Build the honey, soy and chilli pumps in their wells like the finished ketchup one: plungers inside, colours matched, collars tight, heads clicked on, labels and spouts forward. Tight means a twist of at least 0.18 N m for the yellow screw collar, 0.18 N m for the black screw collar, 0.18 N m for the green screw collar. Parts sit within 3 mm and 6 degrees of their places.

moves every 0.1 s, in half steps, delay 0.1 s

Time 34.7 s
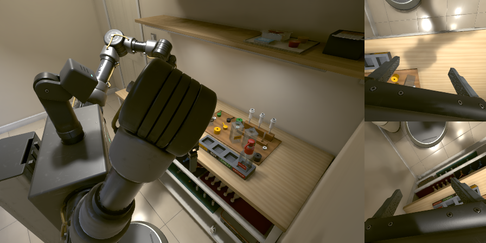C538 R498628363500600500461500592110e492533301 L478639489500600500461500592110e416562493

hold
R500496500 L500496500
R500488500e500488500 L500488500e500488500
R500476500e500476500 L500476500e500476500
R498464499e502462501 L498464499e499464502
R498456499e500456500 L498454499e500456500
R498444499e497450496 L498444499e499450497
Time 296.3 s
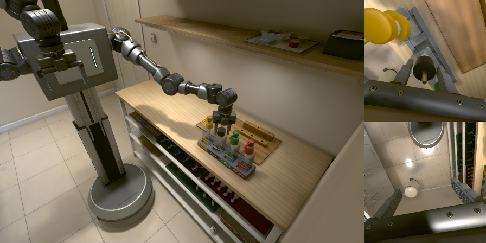C538 R393579404500600500576500565110e333483391 L547665437500600500599500511053e483614479

L500500500500386500500
L500500500500386500500
L498500500500386498500
L500500500500386498500
L500500500500386500500
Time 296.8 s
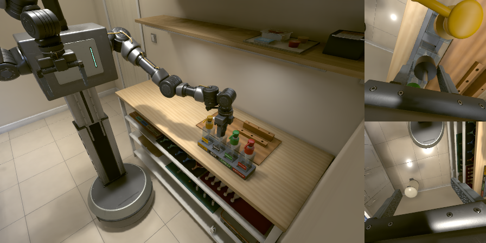C538 R393579404500600500576500565110e333483391 L547665437500600500554500584053e481615478

L500498500500384500500
L500498500500386500500e502474478
L500500500500386500500
L500498500500384500500
L498500500502384500500
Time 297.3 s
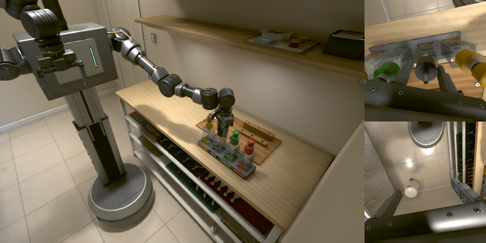C538 R393579404500600500576500565110e333483391 L547665437500600500452500588053e481609472

L500500500502386500500
L500498500500386500500
L500500500500386500500
L500498500500384500500e507462483
L500500500500386500500
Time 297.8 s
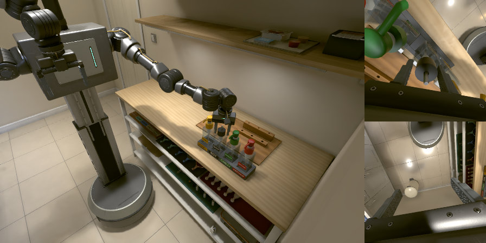C538 R393579404500600500576500565110e333483391 L547665437500600500400500508053e483598466

L500500502500386500500
L500498500500384500500
L500498500502390500480
L498498500502426500500
L500498500500468500500
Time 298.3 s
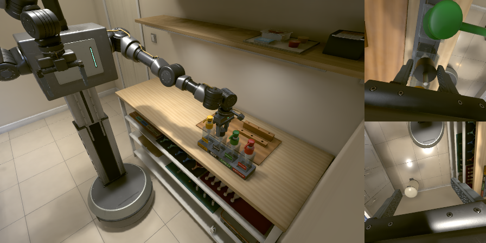C538 R393579404500600500576500565110e333483391 L547665437500600500429500429053e484592465

hold
hold
L500502500500500500500
hold
hold
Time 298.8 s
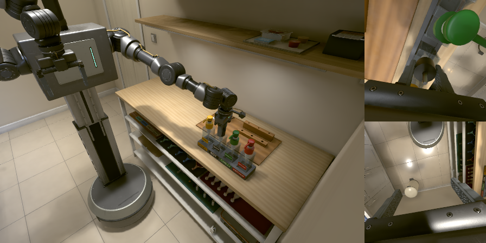C538 R393579404500600500576500565110e333483391 L547665437500600500440500420042e485591465

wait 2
L500500500500544500500e494516502
L500500500500588500500
L500500500500614498500
L500502500500616498500
L500502500498616500500
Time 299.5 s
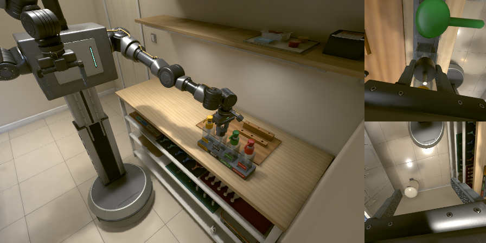C538 R393579404500600500576500565110e333483391 L547665437500600501411500455042e484595465

L502502500500616500500
L502502500500616498500
L502502500500616498500
L502502500498616498500
L502502500498616500500
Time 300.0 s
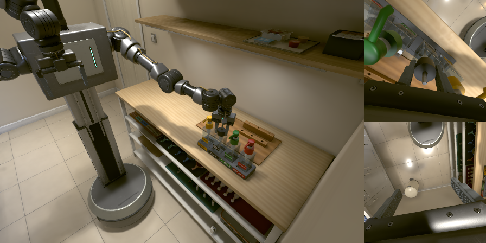C538 R393579404500600500576500565110e333483391 L547665437500600500418500558042e482605470

L502502500500616498500
L502502500500616498500
L502502500500618498500
L502502498498616500500
L502502498500616500500
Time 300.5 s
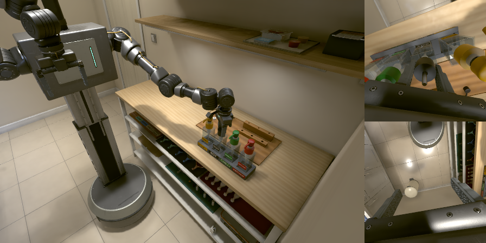C538 R393579404500600500576500565110e333483391 L547665438500600501503499600042e481613476

L502502498500616500500
L502502500498618500500
L502502500498616500500
L502502500498614498500
L502502498500614498500
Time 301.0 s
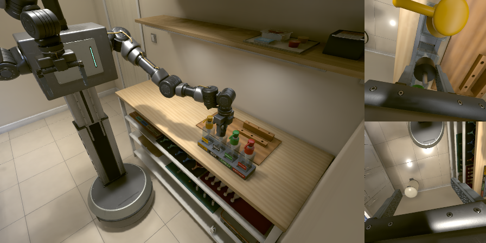C538 R393579404500600500576500565110e333483391 L547665438500600500580500560042e481615478

L502502498500616498500
L502502498500616498500
L502502498500616498500
L502502498500616498500
L502502498500616498500
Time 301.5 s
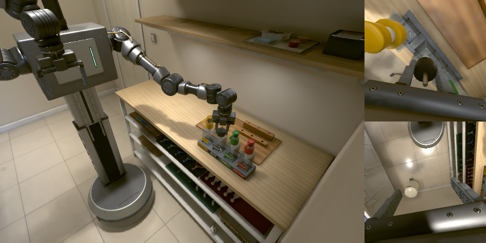C538 R393579404500600500576500565110e333483391 L547665438500600500595500468042e484612480

L502502498500616500500
L502502498500616500500
L502502498498614500500
L500502498498614500500
L500502498498608500500
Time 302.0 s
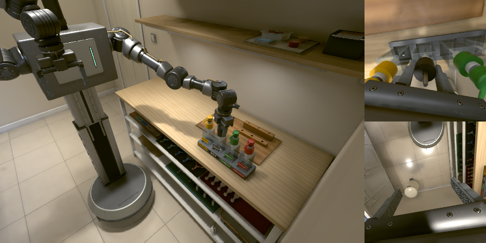C538 R393579404500600500576500565110e333483391 L547665438500600501525501403042e490603482

L500502498500578498500
L500502500498544500500
L500502500500522500500
L500502500500518500500
L500502498500516500500
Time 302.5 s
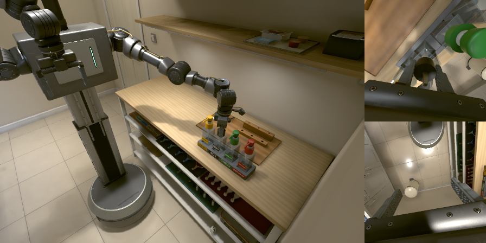C538 R393579404500600500576500565110e333483391 L547666438500600500467500406042e493597482

L500502500500516500500
L500502500500516500500
L500502500500518500500
L500502500500518500500
L500500500500516500500
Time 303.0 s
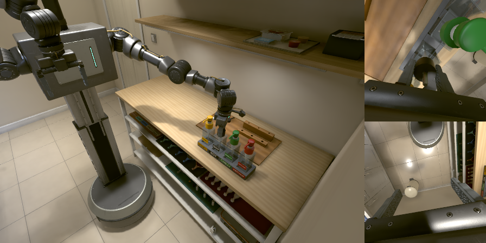C538 R393579404500600500576500565110e333483391 L547666437500600500453500412042e493596482

L500500500500516500500
L500500500500518500500
L500500500498518500500
L500500500498518500500
L500500500500500500500
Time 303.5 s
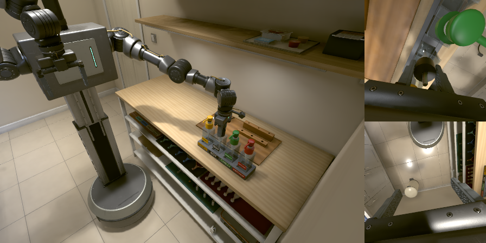C538 R393579404500600500576500565110e333483391 L547666438500600500442500419042e494595482

hold
L500500500500494500500
hold
hold
L500500500500500500513
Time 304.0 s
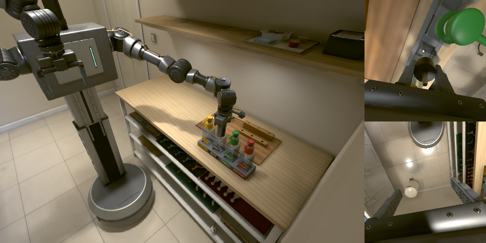C538 R393579404500600500576500565110e333483391 L547666438500600500442500419042e494595482

hold
hold
hold
L500498500
L500478500
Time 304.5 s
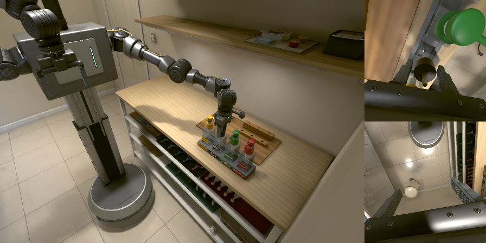C538 R393579404500600500576500565110e333483391 L547666438500600500442500419055e494595482

L500452500
L500426500
L500418502500498498482
L515426511497492490500
L534442525494486479500
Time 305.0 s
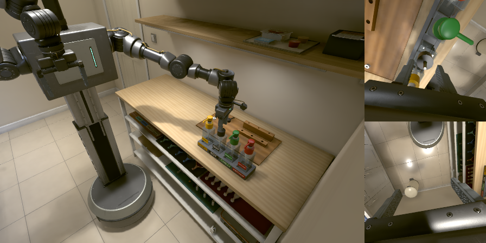C538 R393579404500600500576500565110e333483391 L548650438503600499443501418037e496588482

L552468552490478475500
L562490577488472477500e502562556
L555512596485470483500e491586562
L542528607485468487500e480596557
L524538610486468493500e470594548
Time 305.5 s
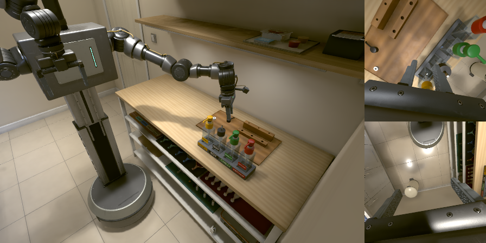C538 R393579404500600500576500565110e333483391 L560647454520598492461501408037e497598492

L510544607488468497500e463588537
L498548606488468501500e458582529
L490554606490466503500e454580527
L486556603490466505500e452572524
L480560601491464509500e454566527
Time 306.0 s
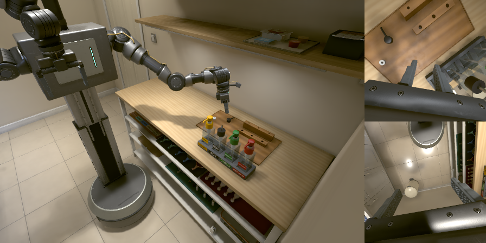C538 R393579404500600500576500565110e333483391 L561659480524596488488491401037e488619501

L478562601493462512500e457556533
L475562596495460514500
L475566596497456516500
L477568595498452520500
L481564585502448522500
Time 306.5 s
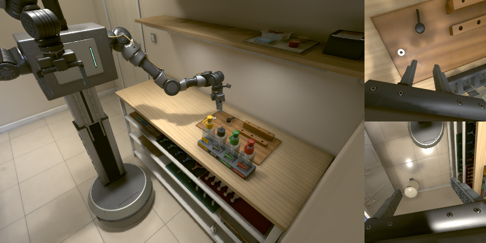C538 R393579404500600500576500565110e333483391 L555676507515598490528486405037e478633514

L485556571506446523500
L490540549510450521500
L494524530513458519500
L497510514509474513500
L498502504504488504500
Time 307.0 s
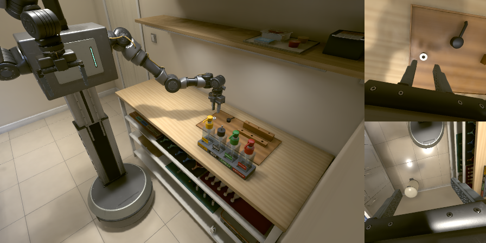C538 R393579404500600500576500565110e333483391 L553685518500600500562500421037e480631522

hold
hold
hold
L498524498
L498548498
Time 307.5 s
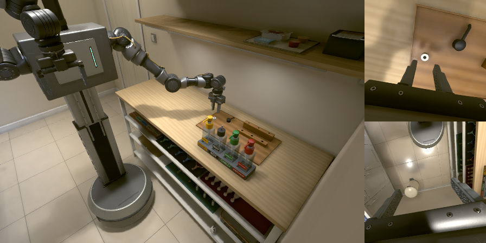C538 R393579404500600500576500565110e333483391 L553686518500600500563500422037e480631523

L496566498
L498564500
L498554500
L500536500
L500518498
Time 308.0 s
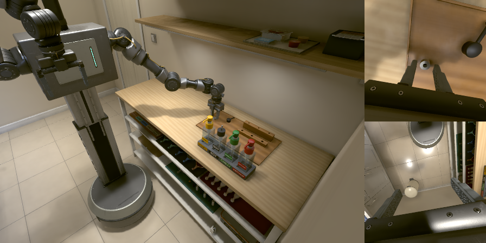C538 R393579404500600500576500565110e333483391 L552700518500600500563500422037e480631527

hold
hold
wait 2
L500500500500500502479
hold
hold
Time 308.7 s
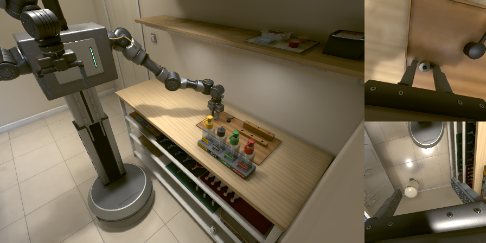C538 R393579404500600500576500565110e333483391 L552701518499600500563500422036e481630528

L500498500
hold
hold
L498486498500504500500
L498460494500508498500
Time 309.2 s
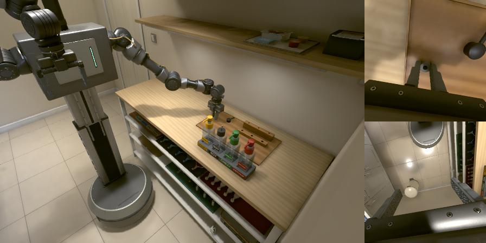C538 R393579404500600500576500565110e333483391 L552701518499600500563500422022e481630527

L500436476500512498500
L498424446502518500500
L500424418502524500500
L502432400502524500500
L504442392500522502500
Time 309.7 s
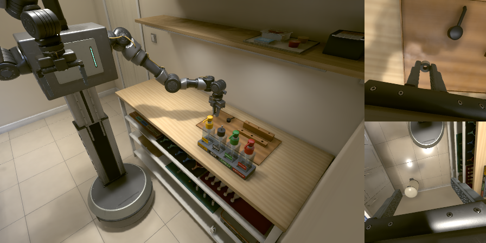C538 R393579404500600500576500565110e333483391 L552687509501600501553500415022e481631519

L506448388500520502500
L509452386500520500500
L508452388500518500500
L505450386498518500500
L502448390498516500500
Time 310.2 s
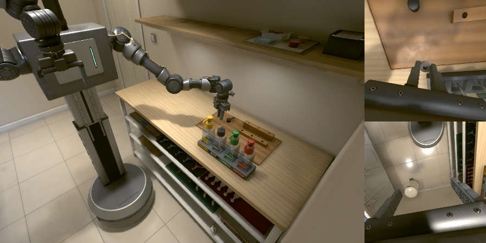C538 R393579404500600500576500565110e333483391 L554672479500600501536501407022e486621500

L498444392498516500500
L494438393498516500500
L490432399498514500500
L483430406498514502500
L478434418500512502500
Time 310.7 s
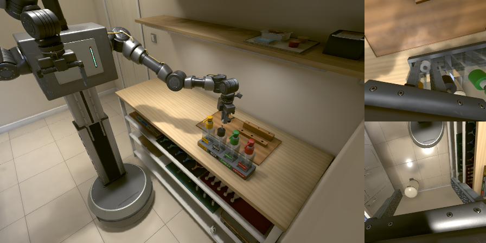C538 R393579404500600500576500565110e333483391 L553658453500600500524500403022e489609486

L475440430500512502500
L476460446500510500500
L479486460500508500500
L484502477500506500500
L493506489
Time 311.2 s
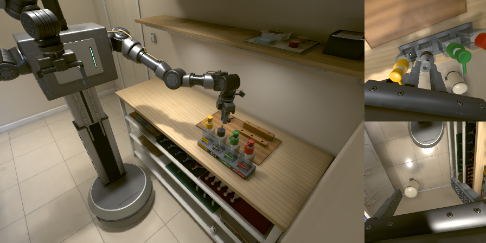C538 R393579404500600500576500565110e333483391 L548648439500600500515500401022e488604478

hold
hold
hold
hold
L498502500
L498506500
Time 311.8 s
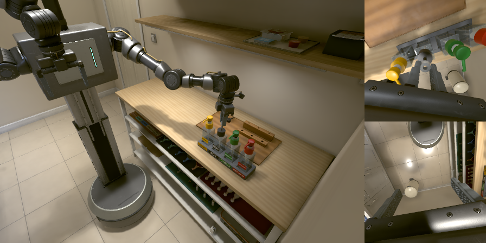C538 R393579404500600500576500565110e333483391 L547648438500600500514500401022e487604477

L498508500
L498508500
L498508500
L498510500
L500510500
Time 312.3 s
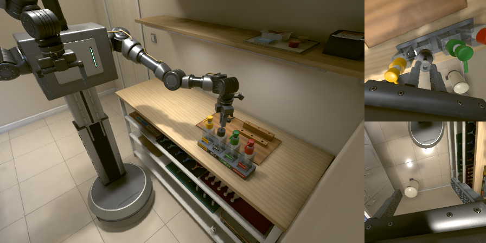C538 R393579404500600500576500565110e333483391 L547650438500600500514500401022e487605478

L500510500
L500510500
L500512500
L500510500
L500510500
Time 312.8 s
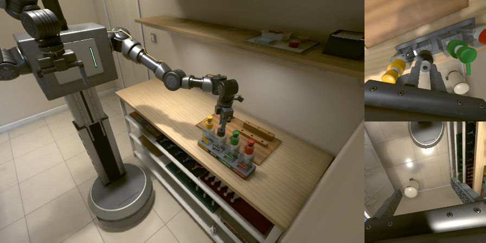C538 R393579404500600500576500565110e333483391 L547653438500600500514500401022e487606479

L498510500
L498510500
L500510500
L500510500
L500510502
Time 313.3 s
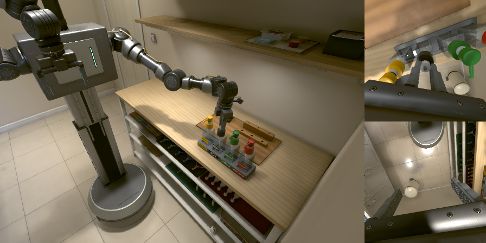C538 R393579404500600500576500565110e333483391 L547656438500600500514500401022e487606479

L500510500
L500510500
L500508500
L498506500
hold
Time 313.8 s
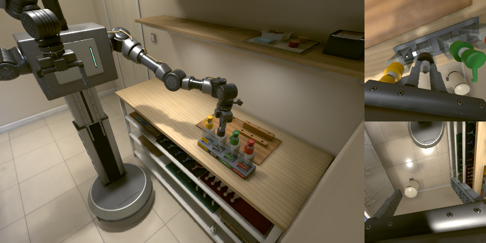C538 R393579404500600500576500565110e333483391 L547658438500600500514500401022e487607480

hold
L500502500500500500514
hold
hold
hold
L500482500
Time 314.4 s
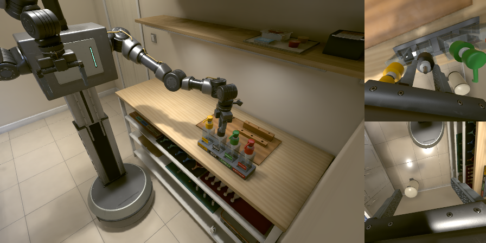C538 R393579404500600500576500565110e333483391 L547659438500600500514500401036e487607480

L500452500
L504436506498494502509
L511444517498484502500
L521474538498476502500
L531504563496472502500e506518531
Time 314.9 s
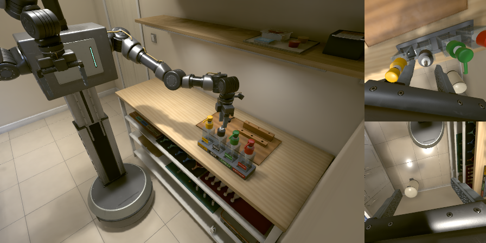C538 R393579404500600500576500565110e333483391 L548648440499600499520499402045e488604479

L535530589498472502500
L530544603498474500500
L524550608500478498500
L516550610500480498500
L510548609502482498500
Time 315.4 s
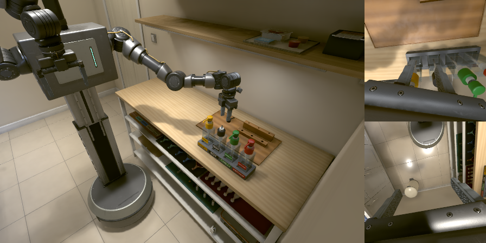C538 R393579404500600500576500565110e333483391 L555655459499600497539497408045e488612489

L504546611502482498500
L501546612502484498500
L499546616502486498500
L497544616502488498500
L495542612502488498500
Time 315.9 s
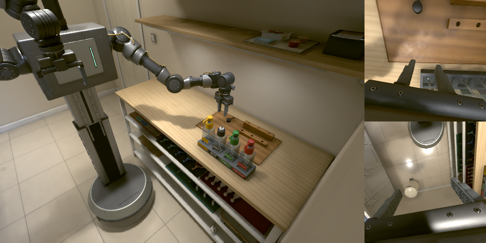C538 R393579404500600500576500565110e333483391 L556667487501600498552498415045e485623503

L495542614502486500500
L495542614502488500500
L495542614502488500500
L497542612502488500500
L502542608502488500500
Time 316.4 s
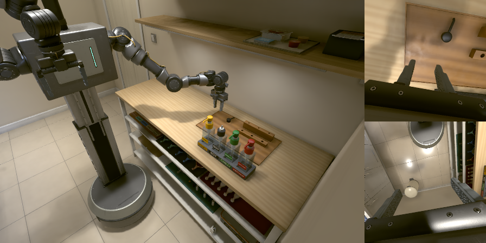C538 R393579404500600500576500565110e333483391 L555677515502600499561498421045e482629519

L506540601502488502500
L506528575502490504500
L503514538500494502500
hold
hold
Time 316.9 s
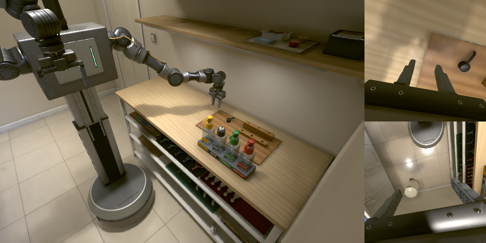C538 R393579404500600500576500565110e333483391 L556685535499600500568500426045e483626534

hold
hold
hold
B504500500
B516500500
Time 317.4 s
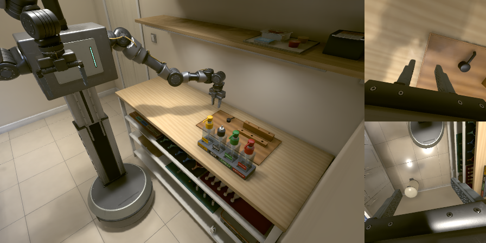C538 R393579404500600500576500565110e333483391 L556685535500600500568500426045e483627534

B531500500
B544500500
B551500500
L507504492 B553500500
B546500500
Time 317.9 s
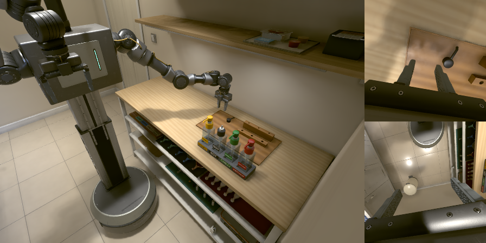C538 R404579391500600500576500565110e344483377 L567685522500600500568500426045e494627520

B533500500
B516500500
hold
hold
hold
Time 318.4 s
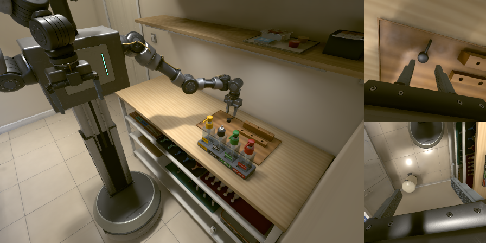C538 R414579380500600500576500565110e354483366 L577685511500600500568500426045e504626509

hold
hold
L504526494
L500546494500498500500
L498562498
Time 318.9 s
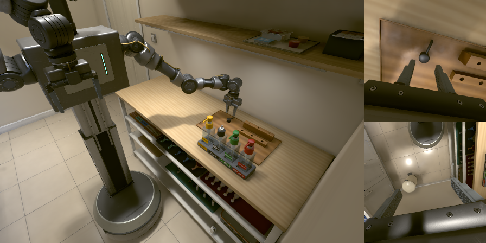C538 R415579379500600500576500565110e354483366 L577687510500600500568500426045e504626510

L498562498500496500500
L500554498
L502536498
L502518498
hold
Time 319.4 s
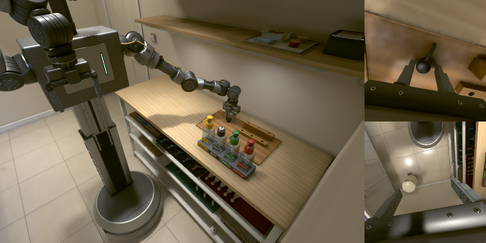C538 R414579380500600500576500565110e354483366 L577700510499600500569500428045e506624512

hold
hold
hold
L500500500500500500476
hold
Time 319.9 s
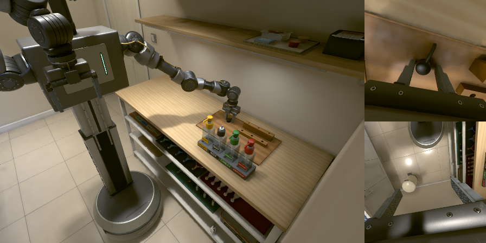C538 R414579380500600500576500565110e354483366 L577701510500600500569500428045e506624512

hold
hold
hold
hold
L500490498500498498500
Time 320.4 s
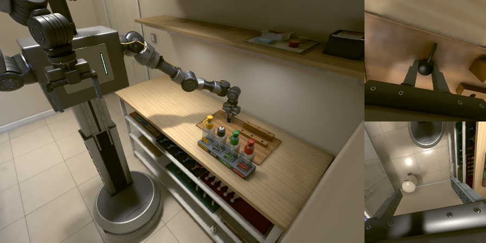C538 R414579380500600500576500565110e354483366 L577701510500600500569500428030e506624512

L500472496500490496500
L503458488496476494500
L506454478493456487500
L511454459491442485500
L515452441489434483500
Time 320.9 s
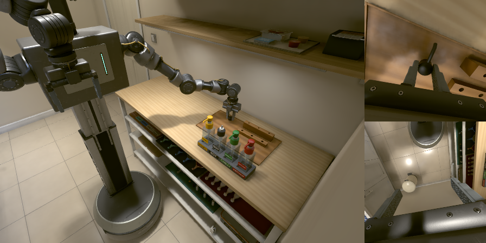C538 R414579380500600500576500565110e354483366 L578694508505600498579495439030e502629510

L518448425487432485500
L517448413483432485500
L517446403481432487500
L518444399481432489500
L516442395479434488500
